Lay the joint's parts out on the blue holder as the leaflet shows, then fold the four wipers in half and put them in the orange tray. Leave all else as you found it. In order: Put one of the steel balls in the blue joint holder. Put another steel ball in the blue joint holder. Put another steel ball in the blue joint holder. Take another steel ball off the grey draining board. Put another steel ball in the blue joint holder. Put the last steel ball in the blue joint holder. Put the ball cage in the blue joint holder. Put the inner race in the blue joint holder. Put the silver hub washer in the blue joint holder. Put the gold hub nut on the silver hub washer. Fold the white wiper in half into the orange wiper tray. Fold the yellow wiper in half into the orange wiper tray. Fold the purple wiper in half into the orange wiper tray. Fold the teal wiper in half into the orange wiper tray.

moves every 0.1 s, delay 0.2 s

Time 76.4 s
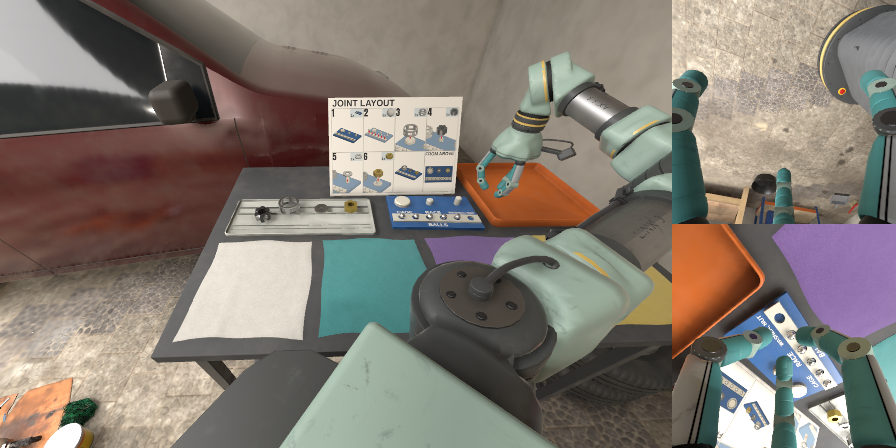C543 R602591384500600500410500455027t500479647i519511647m481511647e611548317 L377584204500600500562500579142t500582647i571459647m429459647e399523137 E448542

R523473490500479500500
R523473490500479500500
R523473491500480500500
R521474491500481500500
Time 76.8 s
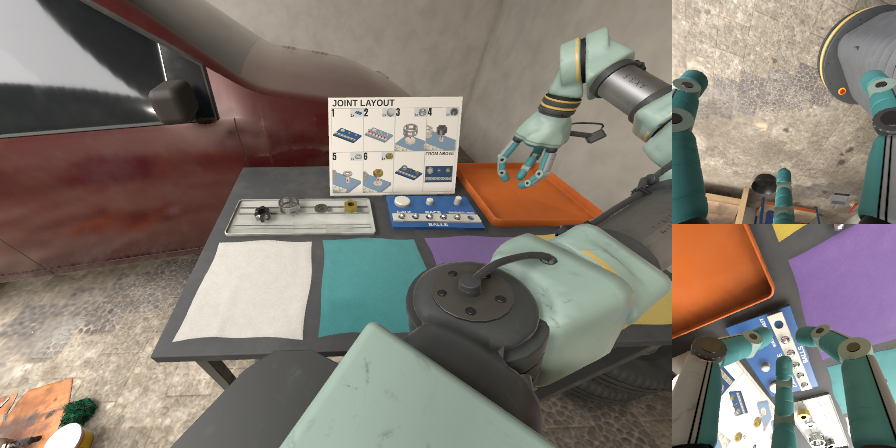C543 R610582381500600500424500436027t500479647i519511647m481511647e612540313 L377584204500600500562500579142t500582647i571459647m429459647e399523137 E448542

R519477492500483500500
R516482493500486500500
R512486494500490500500
R508491496500494500500
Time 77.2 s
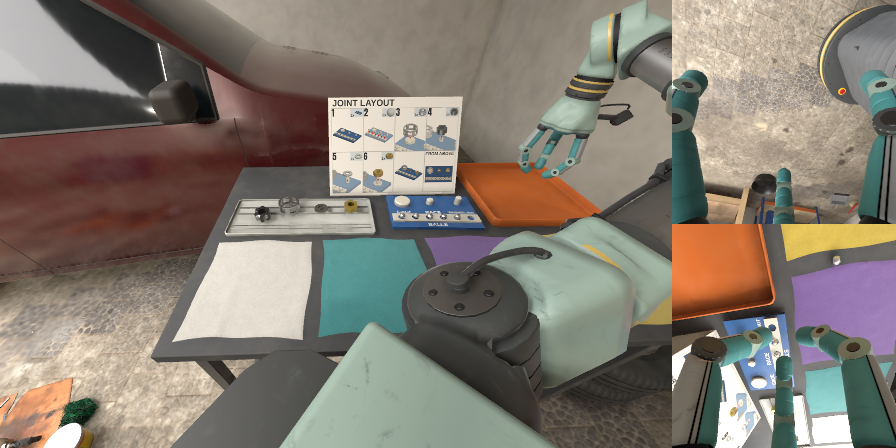C543 R617574379500600500439500421027t500479647i519511647m481511647e611533311 L377584204500600500562500579142t500582647i571459647m429459647e399522137 E448542

hold
hold
hold
hold
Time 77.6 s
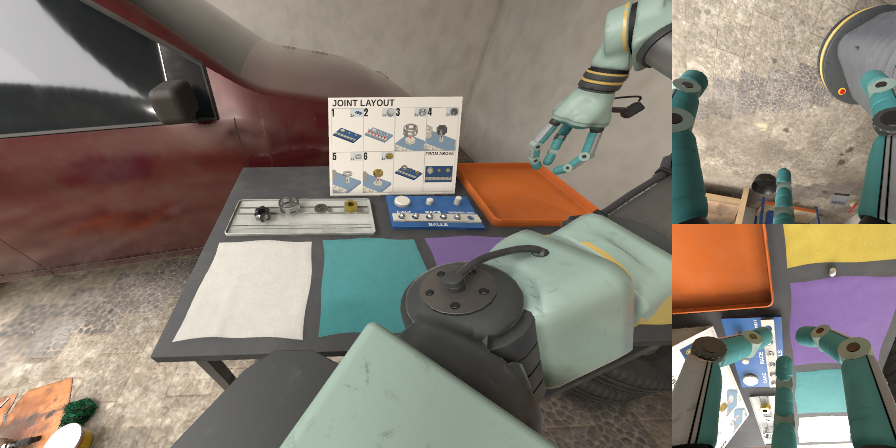C543 R619572378500600500445500417027t500479647i519511647m481511647e610529311 L377584204500600500562500579142t500582647i571459647m429459647e399522137 E448542

R501502496500503500500
R502506493500506500500
R504512488500510500500
R506517484501514500500
R507521480501517500500e514523480
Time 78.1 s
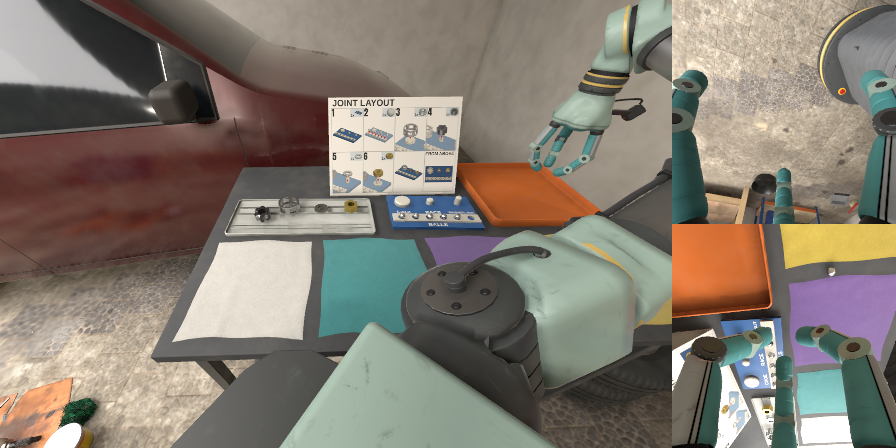C543 R619573377500600500442500419027t500479647i519511647m481511647e610530310 L377584204500600500562500579142t500582647i571459647m429459647e399522137 E448542

R507524478500520500500e514526478
R508526477500521500500
R508527477500522500500
R508528476500522500500
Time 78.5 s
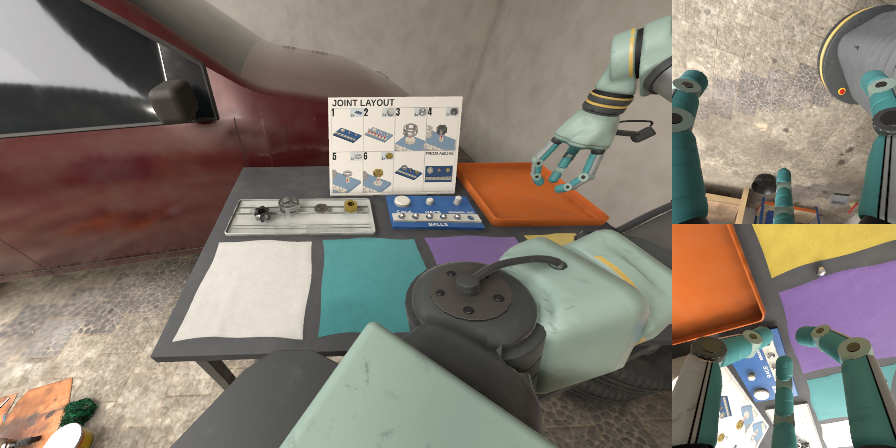C543 R622580371500600500427500432027t500479647i519511647m481511647e614536304 L377584204500600500562500579142t500582647i571459647m429459647e399523137 E448542

R508527476500522500500
R508527476500521500500
R507527476500521500500
R508527477500521500500
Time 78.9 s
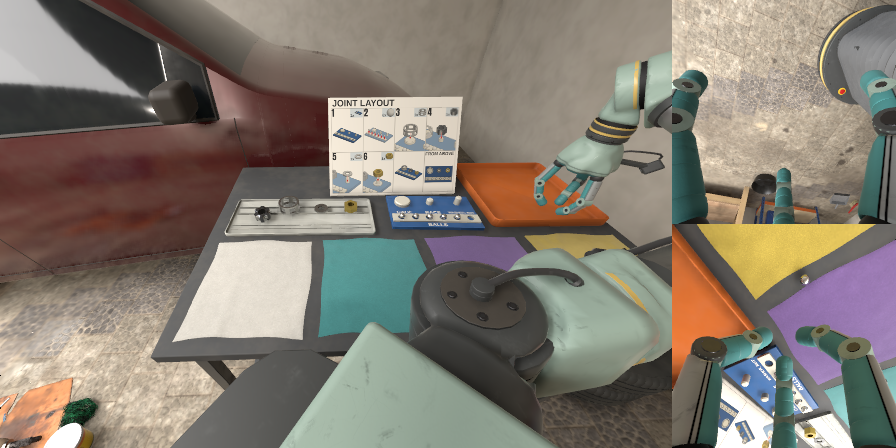C543 R624590363500600501412501453027t500479647i519511647m481511647e618545296 L377584204500600500562500579142t500582647i571459647m429459647e399523137 E448542

R507526478500521501500e504527480 Le500500500
R507525480500520501500e504527483
R506525482499518500500e502525485
R504526487499514500500
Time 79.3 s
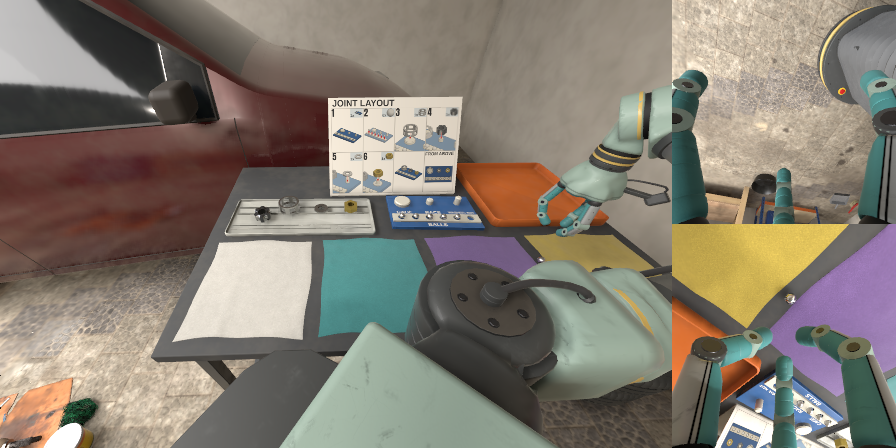C542 R626595352500600501404500473027t500479647i519511647m481511647e620550283 L376581200500600500562500578142t500582647i571459647m429459647e398519133 E448542

R502527492500511500500
R501525497500508500500
R501523499500506500500
R501519499500504500500
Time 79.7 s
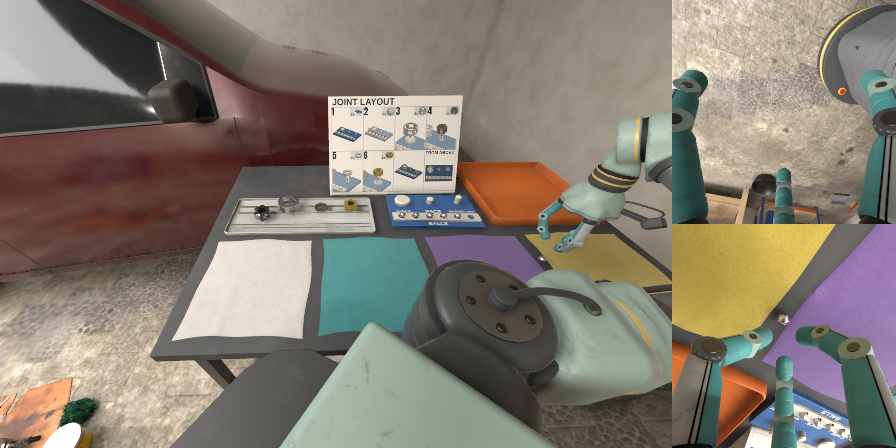C542 R628604347500600500400500492027t500479647i519511647m481511647e620558279 L376580200500600500562500578142t500582647i571459647m429459647e398519133 E448542

R500514499500503500500
R500508499
hold
hold
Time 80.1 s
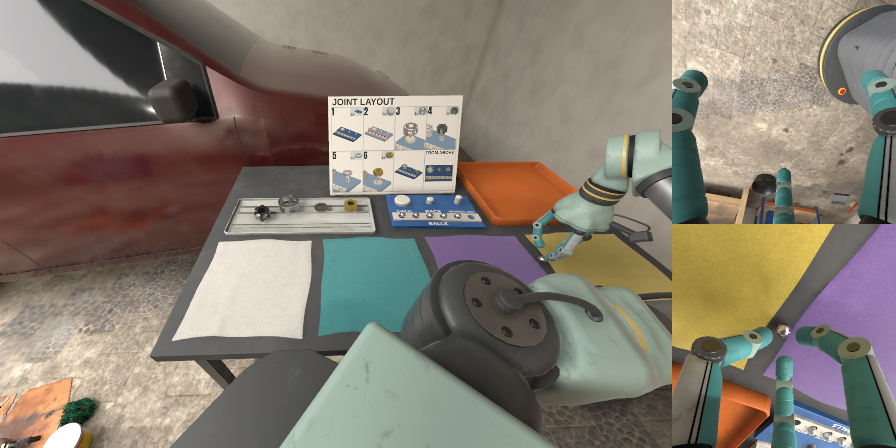C542 R628611347500600500400500497027t500479647i519511647m481511647e620563278 L376580200500600500562500578142t500582647i571459647m429459647e398519133 E448542

hold
R500504500
R500509500
R500514500
R500515500
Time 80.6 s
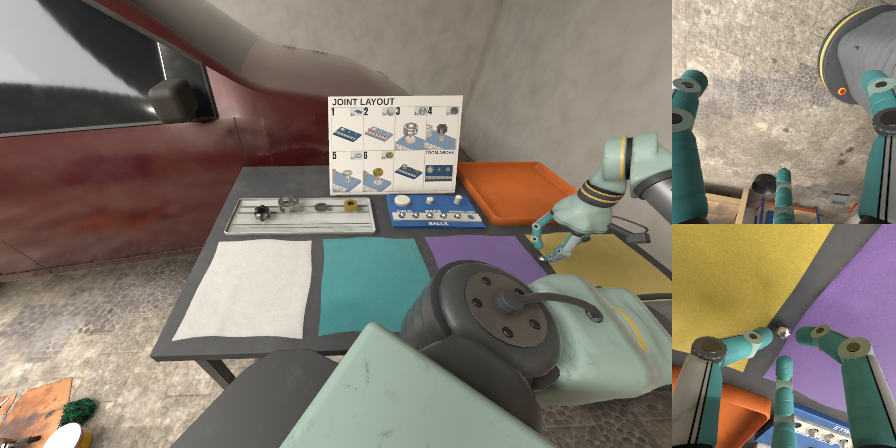C542 R628611347500600500400500497027t500479647i519511647m481511647e620564278 L376580200500600500562500578142t500582647i571459647m429459647e398519133 E448542

R500513499
R500510499
R500506499e498509500
hold
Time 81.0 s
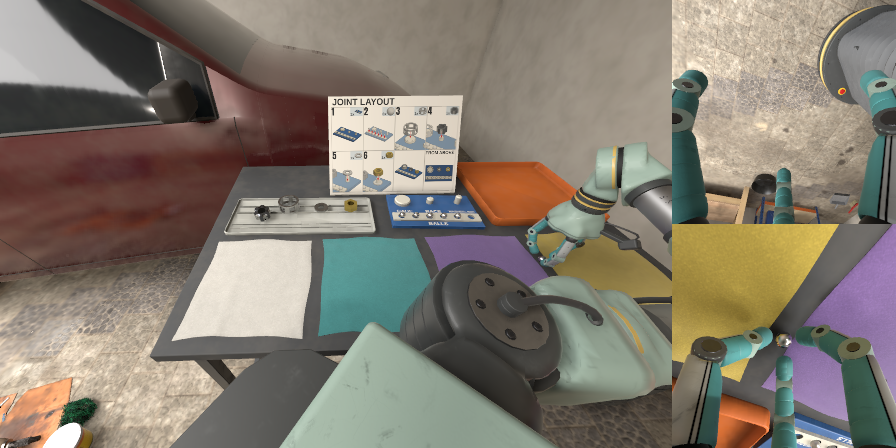C542 R628616347500600500400500497027t500479647i519511647m481511647e620567278 L376580200500600500562500578142t500582647i571459647m429459647e398519133 E448542

hold
hold
hold
hold
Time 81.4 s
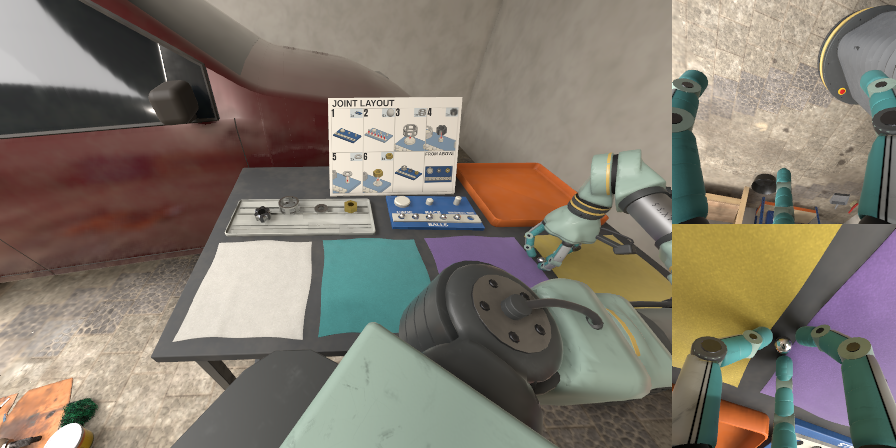C542 R628619347500600500400500497027t500479647i519511647m481511647e619570278 L376580200500600500562500578142t500582647i571459647m429459647e397519133 E448542

Rt500506500i495497500m505497500
hold
Rt500506499i494497499m506497499
Rt500506499i494496499m506496499
Rt500505500i494497500m505497500
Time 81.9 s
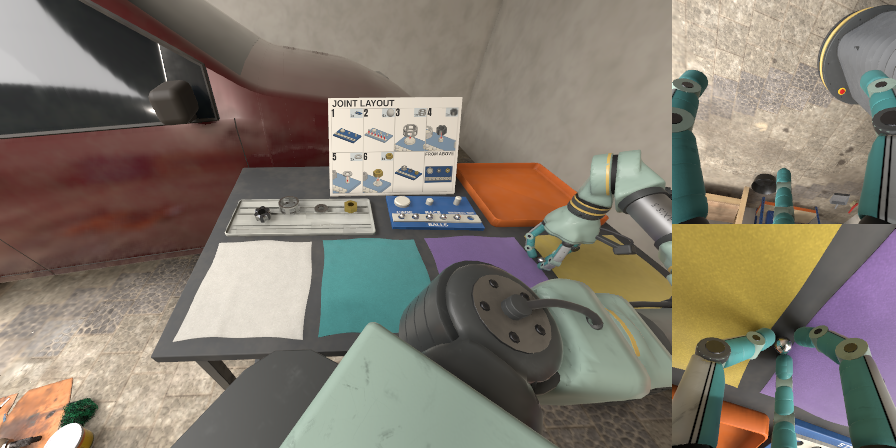C542 R628619347500600500400500497020t500483647i516509648m484509647e619570278 L376581200500600500562500578142t500582647i571459647m429459647e398519133 E448542

Rt500501500i498499499m502499499
Rt500506498i492495496m508495496
Rt500507497i491495495m509495495
hold
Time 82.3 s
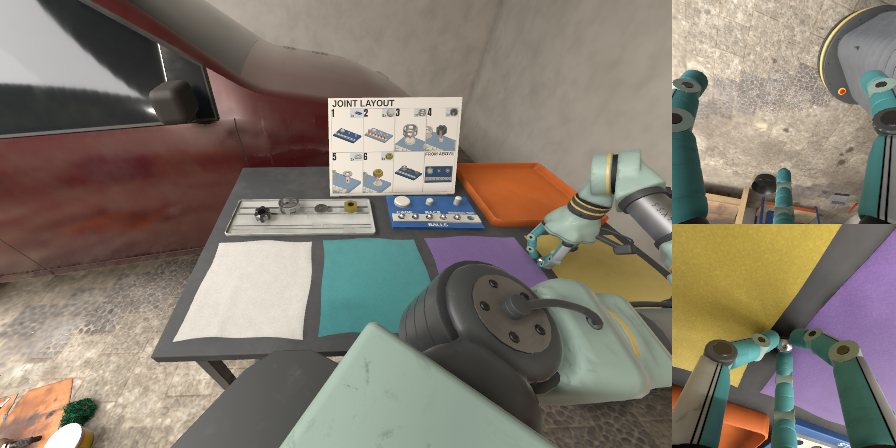C542 R628619347500600500400500497014t500486648i513508648m487508648e619570278 L376581200500600500562500578142t500582647i571459647m429459647e398519133 E448542

Rm508495496
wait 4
R500500500
hold
hold
R500497500
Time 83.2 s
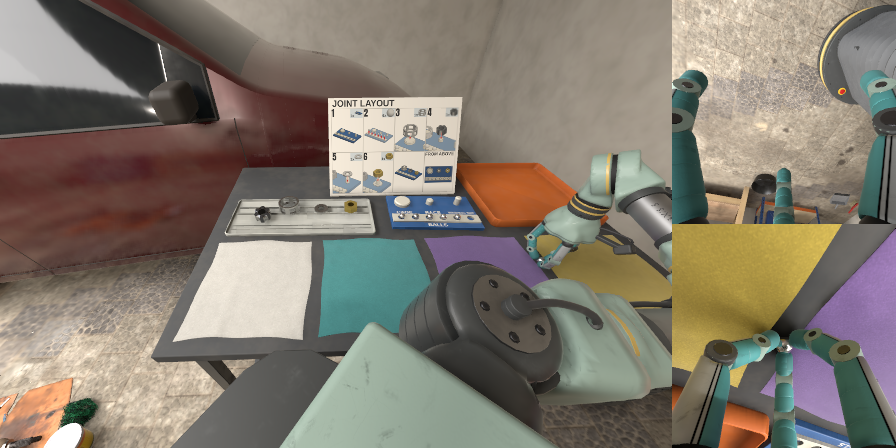C542 R628619347500600500400500497013t500486647i513507647m487508647e619570278 L376581200500600500562500578142t500582647i571459647m429459647e398519133 E448542

R500494500
R500492500
R501491499
R500493499
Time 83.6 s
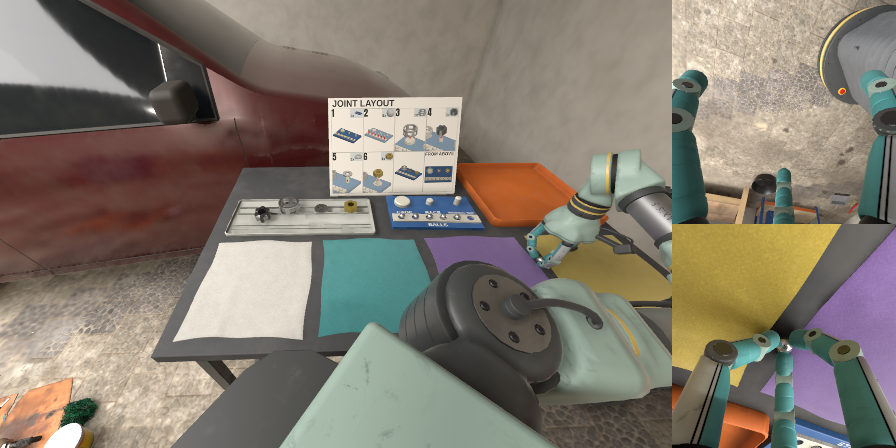C542 R628619347500600500400500497013t500486647i513507647m487508647e619570278 L376581200500600500562500578142t500582647i571459647m429459647e398519133 E448542

R500495499
hold
hold
hold
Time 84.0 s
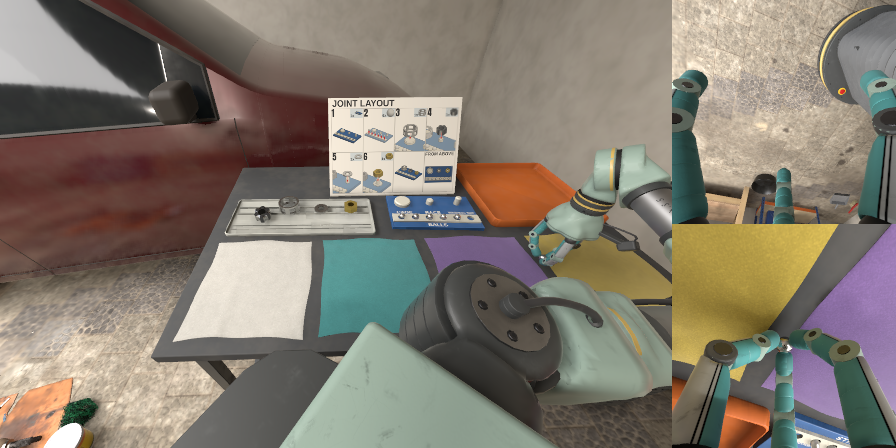C542 R628616347500600500400500497013t500486647i513507647m487508647e619568278 L376581200500600500562500578142t500582647i571459647m429459647e398519133 E448542

R499495502
R496491505
R493485509
R489482513
R485482519
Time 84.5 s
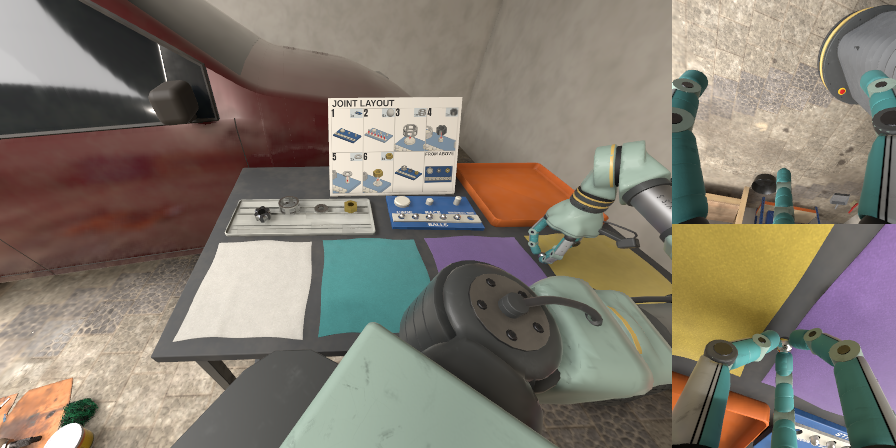C542 R627615348500600500400500497013t500486647i513507647m487508647e619568279 L376581200500600500562500578142t500582647i571459647m429459647e397519133 E448542

R480485524
R477490529
R474495532
R473498534
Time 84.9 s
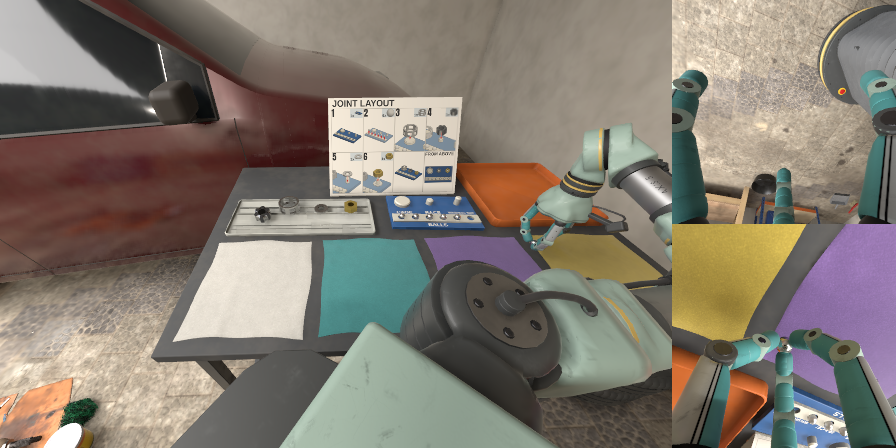C542 R622610354500600500400500497013t500486647i513507647m487508647e619564284 L376581200500600500562500578142t500582647i571459647m429459647e397519133 E448542

R472499534
R472499534
R473498533
R474498532
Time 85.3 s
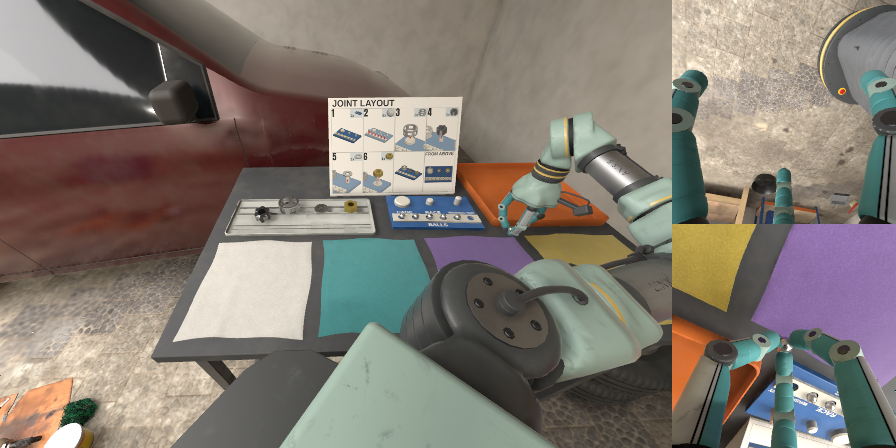C543 R613612371500600500400500497013t500486647i513507647m487508647e618566301 L377584204500600500562500579142t500582647i571459647m429459647e399523137 E448542

R476498530
R478499527
R480499524501501500500
R484502519
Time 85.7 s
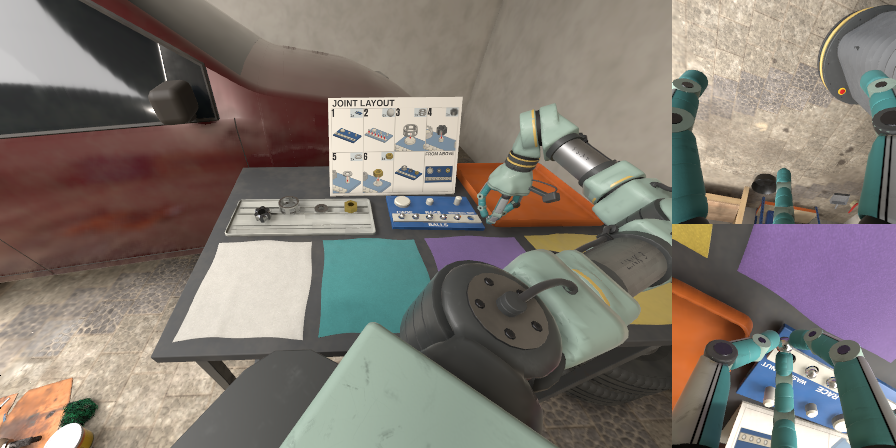C543 R605612381500600500400500497013t500486647i513507647m487508647e614565312 L377584204500600500562500579142t500582647i571459647m429459647e399523137 E448542

R488504514
R493508508
R497510503
R499510501
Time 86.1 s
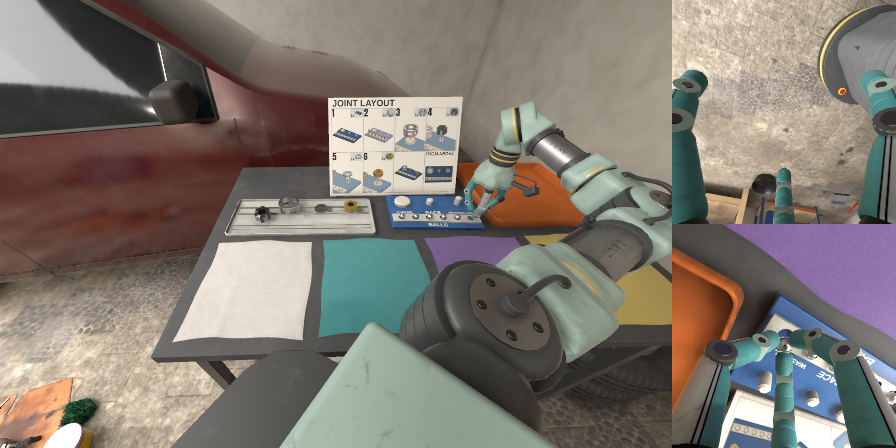C543 R599614388500600500400500498013t500486647i513507647m487508647e611565319 L377584204500600500562500579142t500582647i571459647m429459647e399523137 E448542

R500508500
R500505499
hold
hold
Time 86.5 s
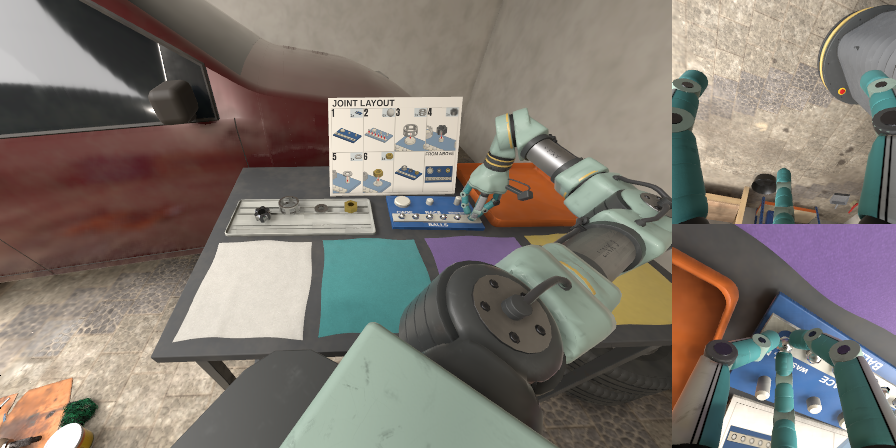C543 R598617389500600501400500498013t500486647i513507647m487508647e610567320 L378584204500600500562500579142t500582647i571459647m429459647e399523137 E448542

hold
Rm509496496
R501499499t500505498i494496497m507497497
Rt500502499i498499499m502499499
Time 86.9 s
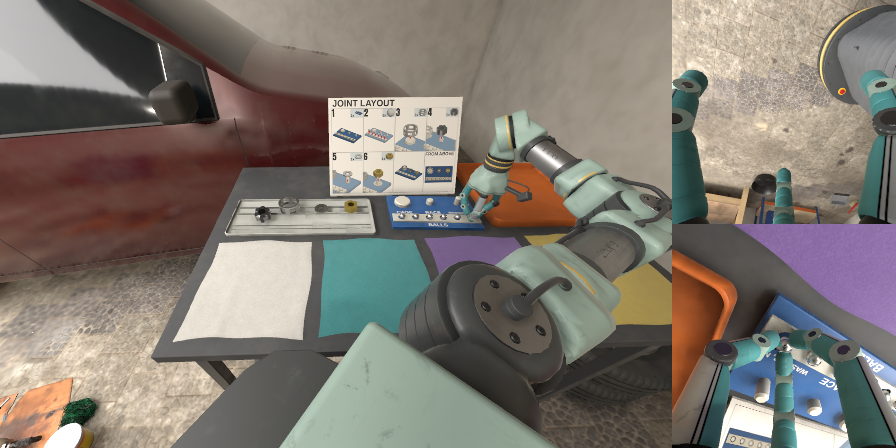C543 R598618389500600501400500498013t500486647i513507647m487507647e610567320 L377584204500600500562500579142t500582647i571459647m429459647e399523137 E448542

Rt500499500i501500500m499500500
Rt500498500i502501500m498501500
Rt500497500i503502500m497501500
Rt500496500i504502500m496502500
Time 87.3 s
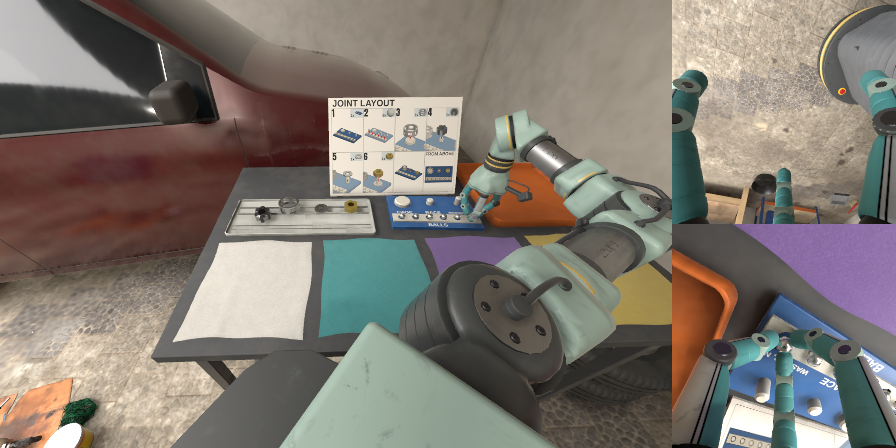C543 R599618389500600501400500498015t500485647i513508647m486508647e610567320 L378584204500600500562500579142t500582647i571459647m429459647e399523137 E448542

Rt500493500i506503500m494503500
Rt500493499m496502499
Rt500494499
Rt500499500i501501500m500500499
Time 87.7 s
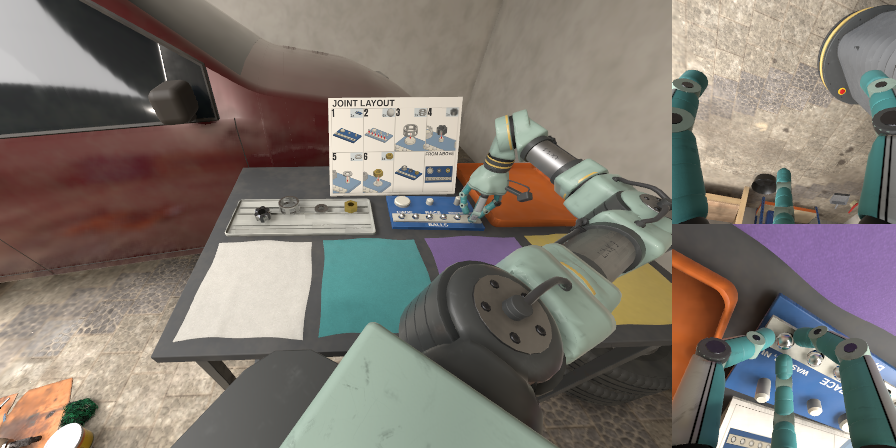C543 R599618389500600501400500498025t500480647i518510647m482510647e610567320 L377584204500600500562500579142t500582647i571459647m429459647e399523137 E448542

Rt500501500
Rt500502500
hold
Rt500501500
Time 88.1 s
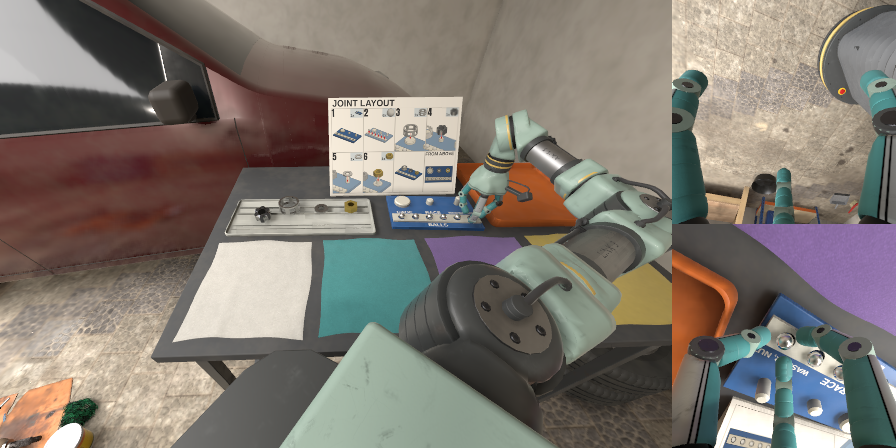C543 R599618389500600501400500498028t500477647i519511647m481511646e610568320 L377584204500600500562500579142t500582647i571459647m429459647e399523137 E448542

hold
hold
Ri500500499
hold
R500498499
Ri500500501
Ri500500501
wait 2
R500491499t500491500i507504500m493504501
R500482499t500483500i515509500m485509501
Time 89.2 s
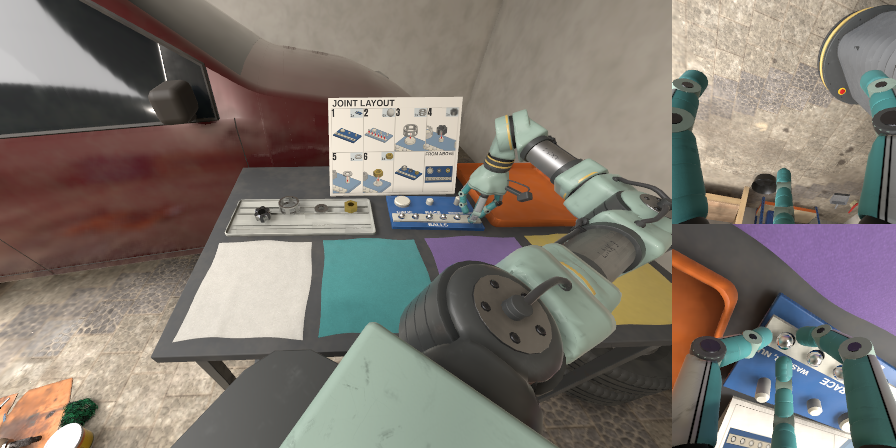C543 R598618389500600501400500498027t500479647i519511647m481511646e610567320 L377584204500600500562500579142t500582647i571459647m429459647e399523137 E448542

R499471499t500476500i521512500m479512500e500487502
R495465499500499500500e499483504
R481469500500498500500e497481508
R466479502500496500500
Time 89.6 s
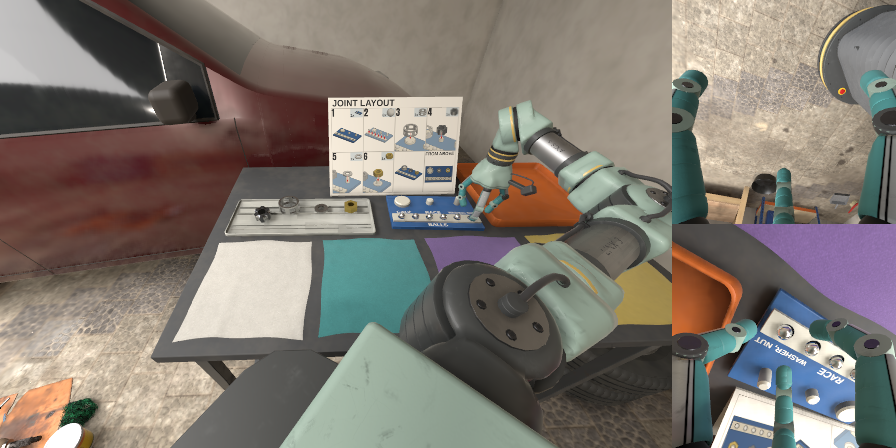C543 R598612389500600501400500498064t500459647i534520647m466520647e610565320 L377584204500600500562500579142t500582647i571459647m429459647e399523137 E448542

R452489504500495500500
R445495505500494500500
R442497505499494500500
R442499504499494500500
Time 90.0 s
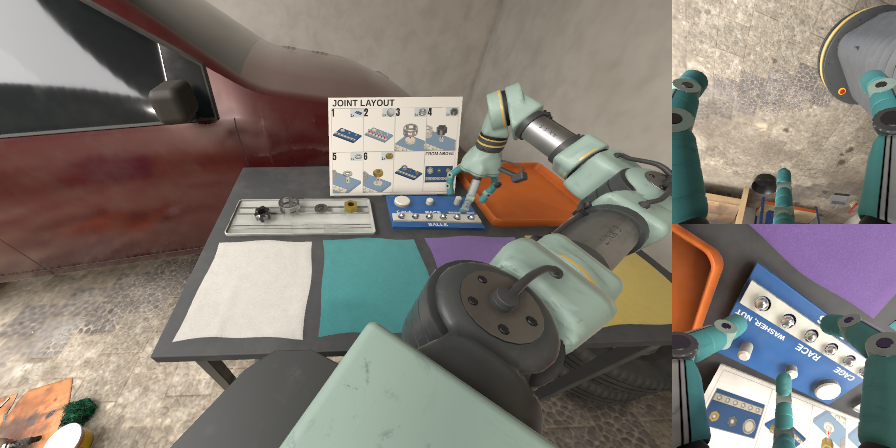C543 R587605391500600501400500493077t500453647i540523647m459523646e608560324 L377584204500600500562500579142t500582647i571459647m429459647e399522137 E448542

R442499504500494501500
R441499504500494501500e478503527
R441498504500494501500e476502529
R441498504500494500500e473500530
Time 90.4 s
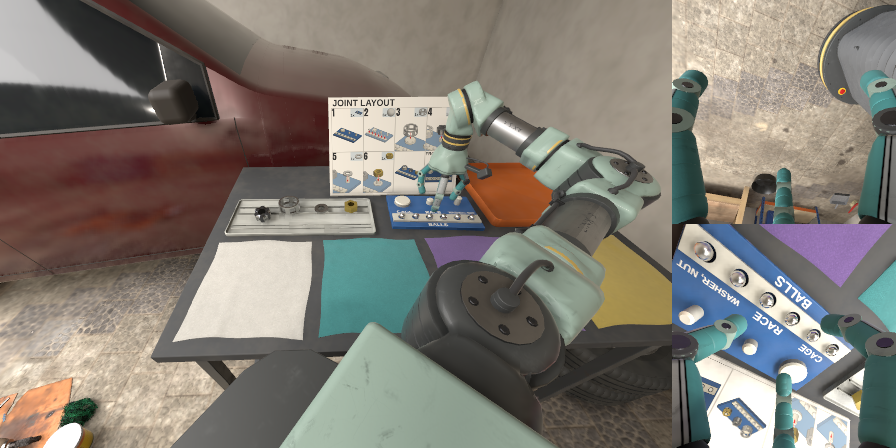C543 R570605392501600500401501487078t500453647i540523647m459523646e603560332 L378584204500600500562500579142t500582647i571459647m429459647e399523137 E448542

R442498504500494500500
R442498505500494500500
R442498505500494500500
R442498505500494501500
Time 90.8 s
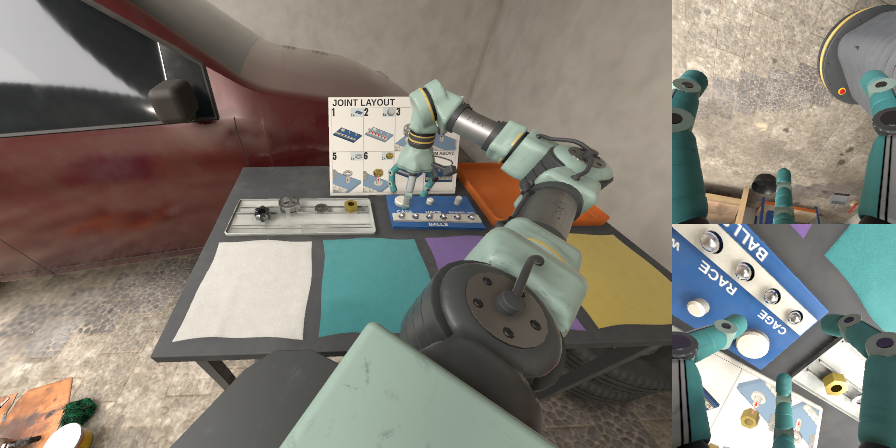C543 R548605394500600500402500479078t500453647i540523647m459523646e595560341 L378584204500600500562500579142t500582647i571459647m429459647e399522137 E448542

R442498504500494501500
R442498504500494501500
R441499504500494500500
R441499505501494500500
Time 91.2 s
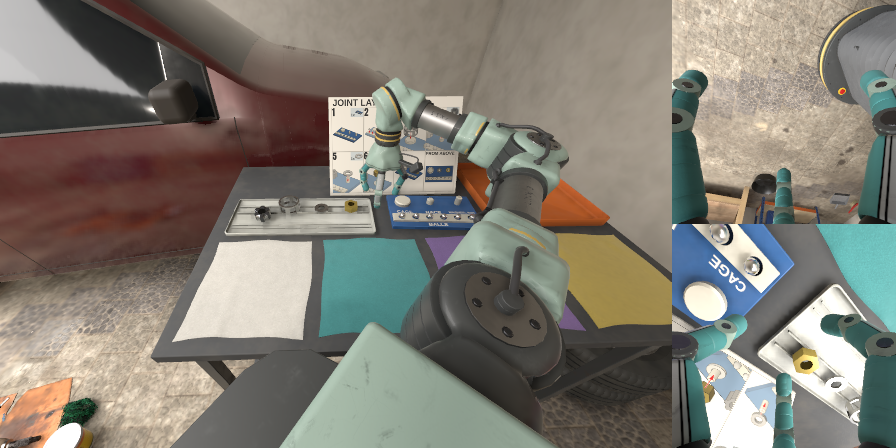C543 R531605396500600500404500474078t500453647i540523647m459523646e584558351 L378583204500600500562500579142t500582647i571459647m429459647e399522136 E448542

R441499505501494500500e452492523
R442498505500494501500
R442498504500494501500
R442498504500494501500
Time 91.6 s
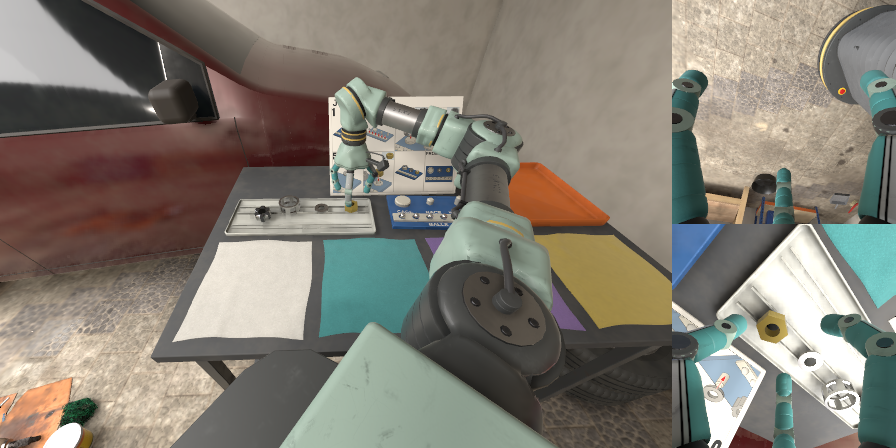C543 R509605398500600500406500466078t500453647i540523647m459523646e569556360 L378583203500600500562500579142t500582647i571459647m429459647e400523136 E448542

R442499504500494500500
R443498505501494500500
R445498505501494500500
R449498504501495500500
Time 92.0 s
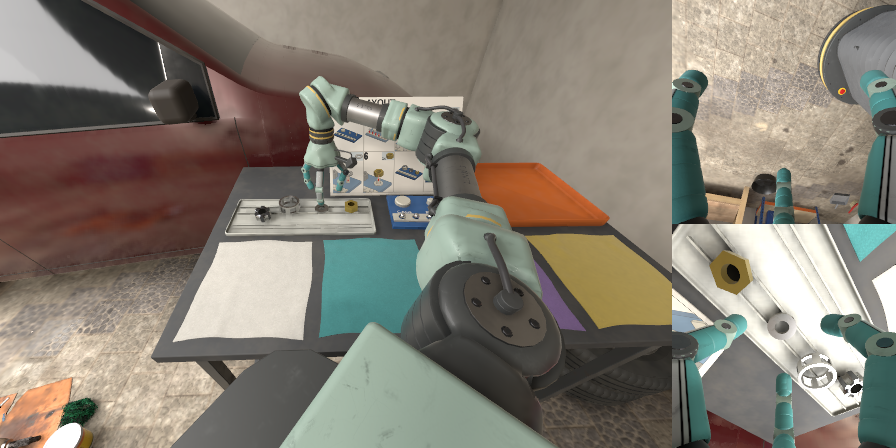C543 R489605400500600499408500460078t500453647i540523647m459523646e553554366 L378584203500600500562500579142t500582647i571459647m429459647e400523136 E448542

R455499503500495501500
R461500502500496501500
R471504502500497501500
R480508501
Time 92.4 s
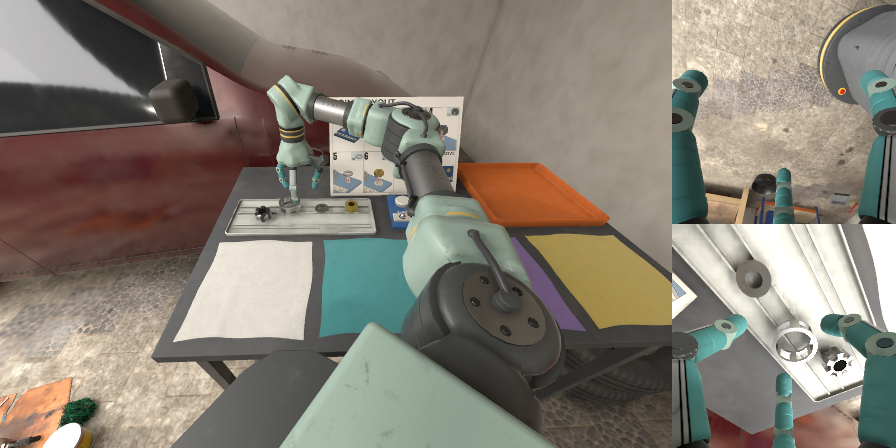C542 R472601399500600500411500454078t500453647i540523647m459523646e535549366 L378580200500600500562500579142t500582647i571459647m429459647e400519133 E448542

R489511501
R495511500500499500500
R499507500
hold
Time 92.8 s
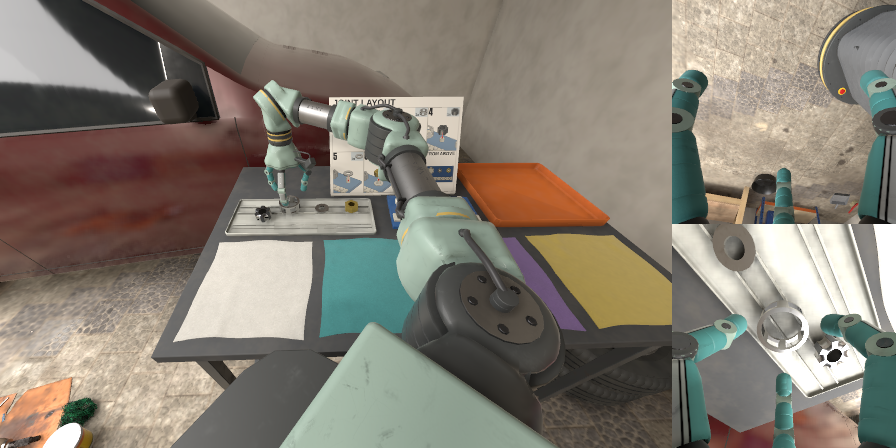C542 R465604400500600499412500452078t500453647i540523647m459523646e527550366 L378580200500600500562500579142t500582647i571459647m429459647e400519133 E448542

hold
hold
R500505499501500500500
R500511500
R501517500
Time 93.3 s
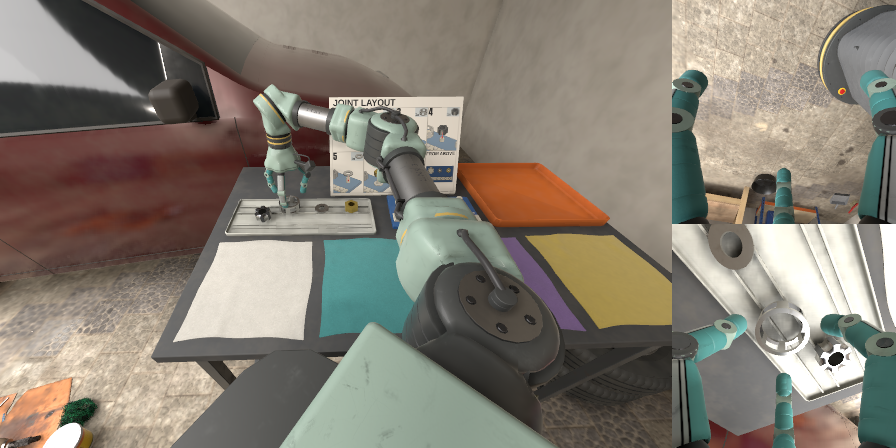C542 R464605400500600499413500451078t500453647i540523647m459523646e526551366 L378579200500600500562500579142t500582647i571459647m429459647e400519133 E448542

R501518500
R501517500
R501512500
R501507500
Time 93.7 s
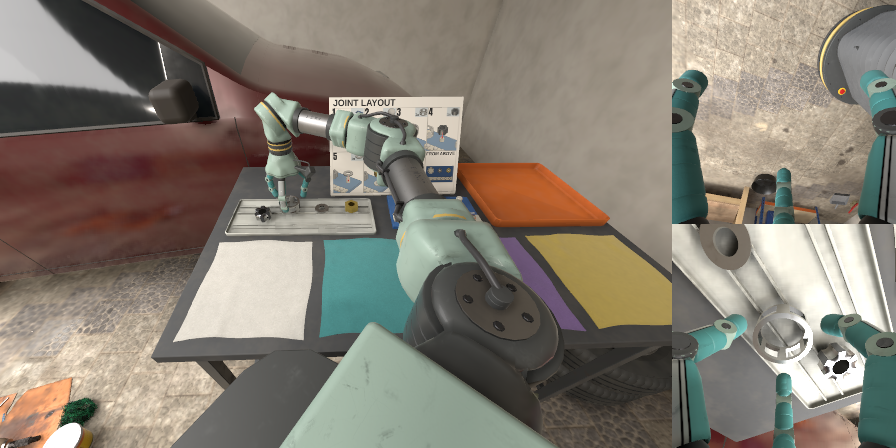C542 R464610400500600500413500451078t500453647i540523647m459523646e526553366 L378580200500600500562500579142t500582647i571459647m429459647e400519133 E448542

hold
hold
hold
Rt500504500i496498500m504498500
